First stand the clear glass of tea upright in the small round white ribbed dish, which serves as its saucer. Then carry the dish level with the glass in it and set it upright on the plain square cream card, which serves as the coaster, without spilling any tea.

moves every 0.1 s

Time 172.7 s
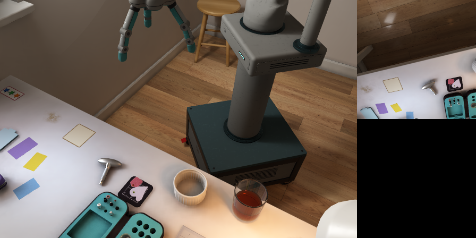C546 R480608431500600500523500403185t500394679i591553679m409553679e560513498

Rt500501500i499500500m501500500
R502501498t500512500i490494500m510494500
R505502493500499501500
R510505485500497501500t500510499i491495499m509495499
R516508477499497501500t500507499i491495499m509495499
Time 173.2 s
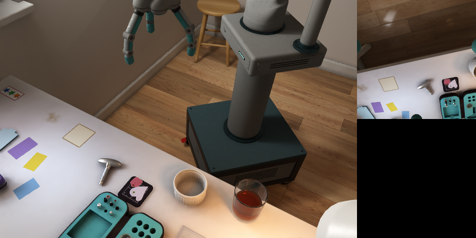C546 R483609426499600500525500403165t500407679i580546679m420546679e560513497

R522511469499497501500t500506500i490494500m510495500
R526513463499497501500t500506500i490494500m510494500
R528515460499497501500t500506500i489494500m511494500
R529515460499496501500t500507500i490494500m510494500
R528514459499496502500t500508500i496497500m509495500
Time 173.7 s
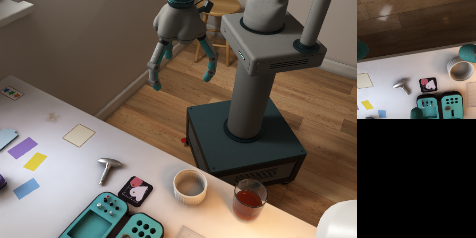C546 R498617405496600499531500405134t500418679i564537679m436537679e562515489

R528514459498496502500t500509500i496497500m504497500
R529514459498496501500t500509500i496498500m503498500
R529514459498496501500t500505500i499500500m501499500
R528515460498495502500t500506500i487493499m514492499
R528515460498495502500t500502500i499499500m501500500
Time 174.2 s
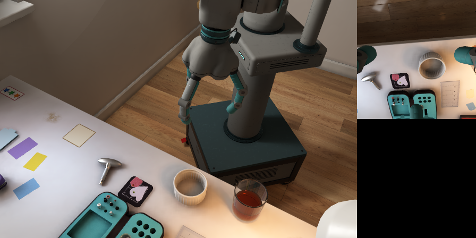C546 R513625383493600497539500408113t500429679i556533679m445532679e564521477

R528515459498496501500t500503500m498501500
R528515459498496501500t500501500
R528516460498496501500
R528517460499496501500i501501500
R527519461499496501500
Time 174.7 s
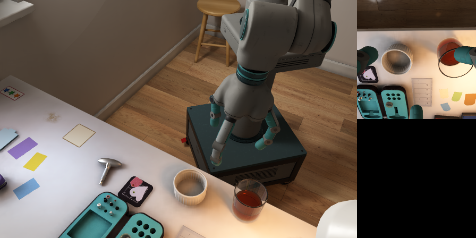C546 R529634361491599495546500411119t500430679i560534679m440534679e568530462

R527521462498496501500
R524521466498496501500
R520520471498497501500
R515516478498498501500
R509511486499498501500
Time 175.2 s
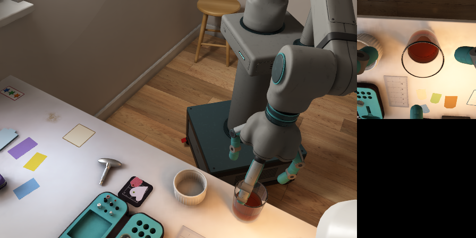C546 R540644345489599493550500414119t500431679i560535679m440534679e573542450

R505505493499498501500
R501502498
hold
hold
hold
hold
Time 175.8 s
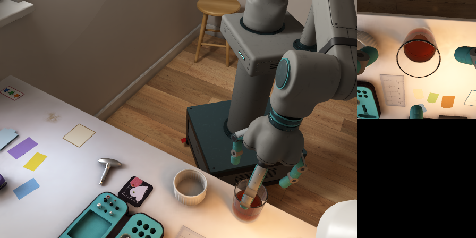C546 R541645344488599492552500414119t500431679i560535679m440534679e573544449

R500504500t500507500i494496500m506496500
R500510500t500504500i495497500m505497500
R500519500500500499500t500516498i480489497m520489497
R500525500t500505500i496498500m504498500
R500528500t500501500i499499500m501499500
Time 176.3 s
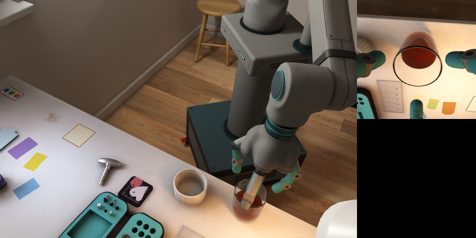C546 R541653344489599492552499414090t500443678i546527678m454527677e573546447

R500527499t500498501i504502501
R500520499
R500512500
R500505500
hold
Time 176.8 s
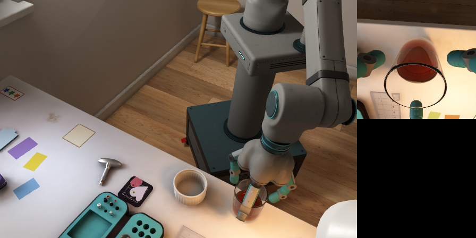C546 R541662344489599492552499414098t500441679i550529678m449529678e573550445

hold
hold
Rt500505500i496498500m504498500
hold
Rt500505500i496498500
Rt500505500i496498500m504498500
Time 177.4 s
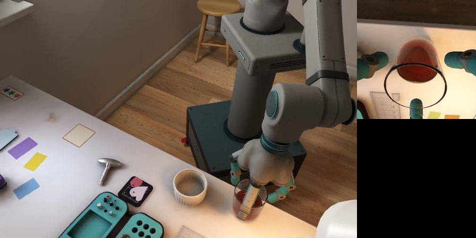C546 R541662344489599492552499414089t500446679i547527679m453527678e573550445

Rt500505500i496498500m504498500
Rt500505500i496498500
Rt500505500i496498500m504498500
Rt500505500i496498500m504498500
Rt500505500i496498500
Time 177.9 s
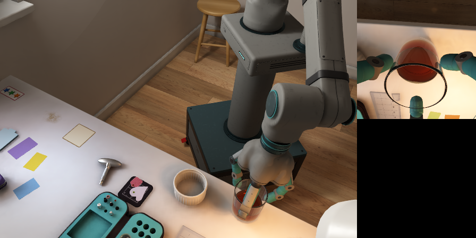C546 R541662344489599492552499414076t500453679i541524679m458524678e573550445

Rt500499500i496498501m504498501
Ri501500500
Rt500505499i496497499m504498499
Rt500513497i488493496m512493496
Rt500519494i480488492m519489492
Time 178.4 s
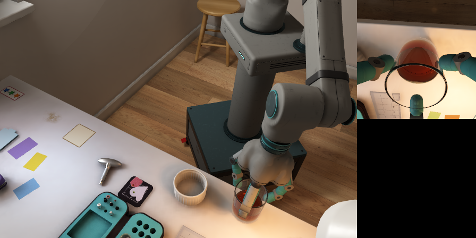C546 R541662344489599492552499414072t500455679i539523679m460523679e573550445

Rt500518494i479488492m520488492
R500495500
R500489500
R500479499
R499471499
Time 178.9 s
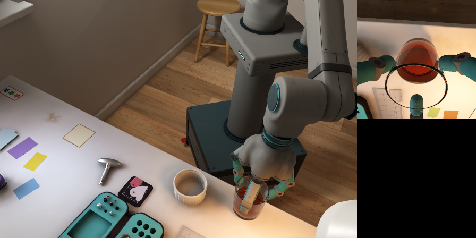C546 R541657344489599492552499414071t500455679i539523678m461523678e573549446

R496467501
R493469503
R489474505
R484479507
R479485509
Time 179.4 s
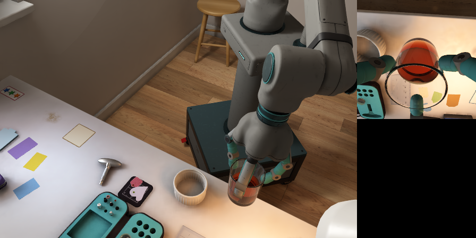C546 R535643346489599492552499414071t500455679i539523678m461523678e571542450

R474489510
R470493512500500501500
R465496514
R461499516
R458501517
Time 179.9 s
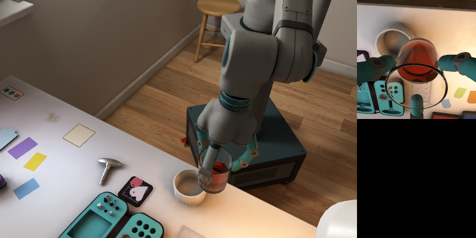C546 R516642354489599492552499414071t500455679i539523678m461523678e564540454

R463504515
R472506511
R484508507
R493507503
R497503501i479489492m520489492
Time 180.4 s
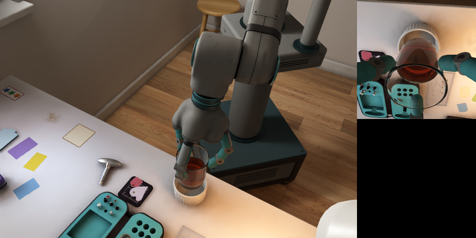C546 R505646358489599492552499414071t500455679i539523678m461523678e559541454

R499500500
hold
hold
R500500500
R500503500
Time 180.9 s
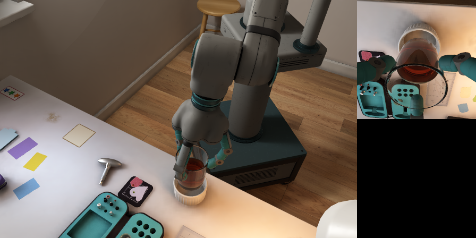C546 R505646358488599492552499414071t500456678i539523678m461523678e558541454

R500508500
R500512500
R501515501
R501516501
R500517500
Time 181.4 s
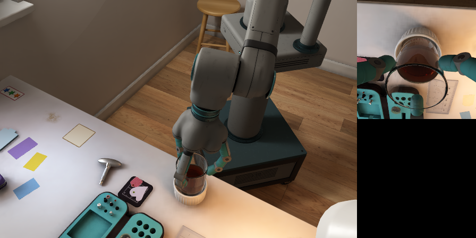C546 R505655358488599492552499414071t500456678i539523678m461523678e558544452

R500516500
R500512500
R500507500
R500504501
R500503501
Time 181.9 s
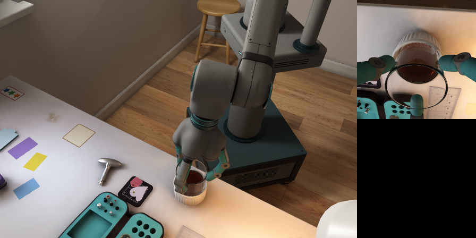C546 R505660358488599492552499414071t500456678i539523678m461523678e558546451

R500501500i479490492
hold
hold
R500502500t500508498i489495497m510494497
Rt500499500i500499500m501500500
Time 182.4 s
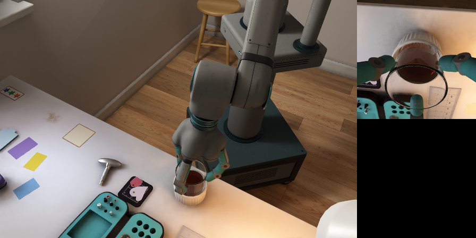C546 R505661358488599492552499414071t500455679i539523678m460523678e557547451

R501503500t500498500i502501500m498501500
Rt500496500i504502500m497502500
R500504501t500490500i509506500m491505500
R500504501t500482500i514508500m485509500
R500505500t500486500m488506500
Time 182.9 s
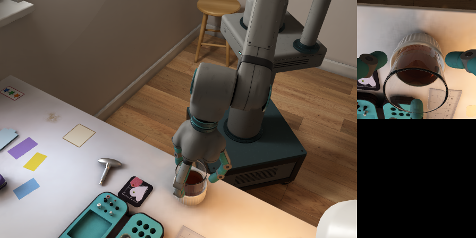C546 R505662358488599492552499414099t500440679i550529679m449530679e557547450

R500506500t500493500m494503500
R500510500
R500514500
R500517500
R500516500
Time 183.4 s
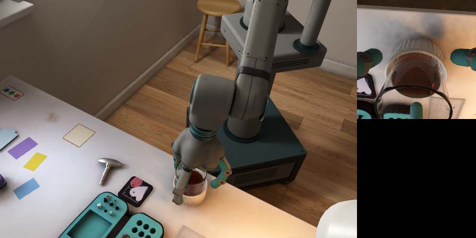C546 R505669358488599492552499414107t500437679i555532678m446532679e557550449

R500513500
R500507500
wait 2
R500500500
hold
Rt500505500i496497500m504497500
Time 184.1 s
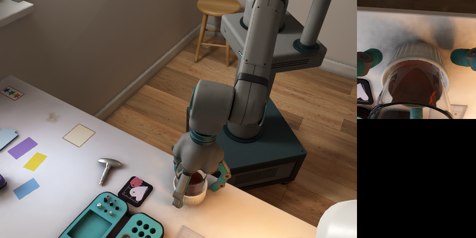C546 R505672358488599492552499414107t500437679i555532678m446531679e557552448

hold
Rt500505500m504497500
Rt500505500i496498500m504498500
Rt500505500i496498500m504498500
Rt500505500i496498500m504498500
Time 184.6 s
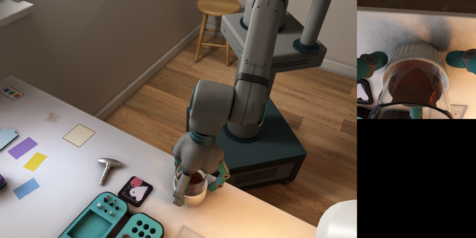C546 R505672358488599492552499414091t500445679i549528678m452528679e557552448

Rt500505500i496498500m504498500
Rt500505500i496498500m504498500
Rt500501500i496498500m504498500
Ri496498500m501500500
Rt500499500i500500501m499500500
Rt500510498i491494498m511494497
Rt500519495i480488494m522487493
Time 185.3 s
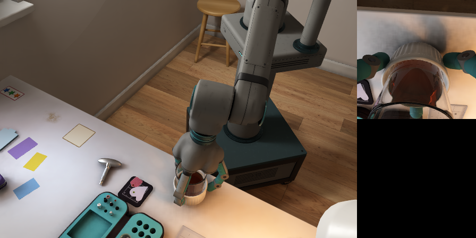C546 R505672358488599492552499414084t500448679i544526679m455526679e557552448

Rt500526492i471483488m530483488
R500499500t500524492
R500495500i473484489m529483489
R500489500
R497480501
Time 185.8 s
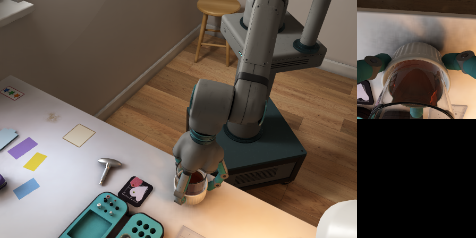C546 R505671358489599492552499414081t500450678i543525678m456526678e557551448

R494473502
R490471505
R487475508
R482481511
R478487514
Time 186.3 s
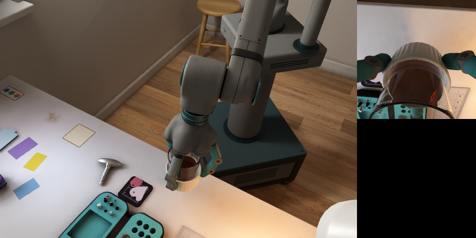C546 R499659361488599492552499414080t500450678i543525678m456526678e555545453

R473491516
R469494518
R463497522
R457498525
R454498527
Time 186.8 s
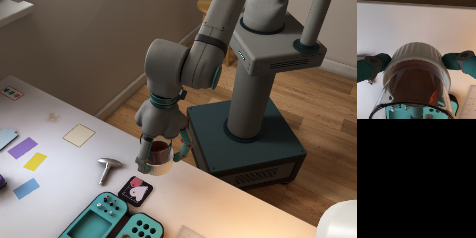C546 R480657372489599492552499414080t500450678i543525678m456526678e547544457

R454498528
R455497528
R455498527i472484489m527482489
R454497527
R454498528
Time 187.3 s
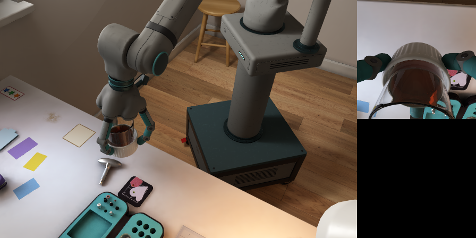C546 R455657387489599492552499414080t500450678i543525678m456525678e535547461

R455498527
R455498527
R455498527
R456498526
R461501524
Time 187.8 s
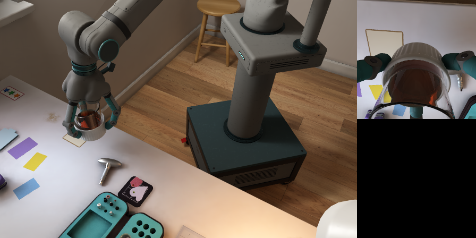C546 R430657402489599492552499414080t500450678i543525678m456525678e522555465

R466503520
R475509515
R482511510
R490511506
R496508503
